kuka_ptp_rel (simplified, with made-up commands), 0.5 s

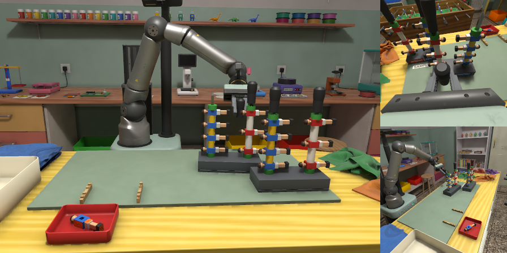R joints -43 19 33 106 -72 70 -65, 383 420 174, 81 -9 -58, -11 -99 0, 26. Torso joints 322. Base. Camera 1364 186 393, -96 6 -27, 6 100 1

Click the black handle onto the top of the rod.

PTP_REL {A1 7.49, A2 -10.51, A3 -0.87, A4 -4.54, A5 8.65, A6 -2.86, A7 -17.85}
GRIP(0.3)
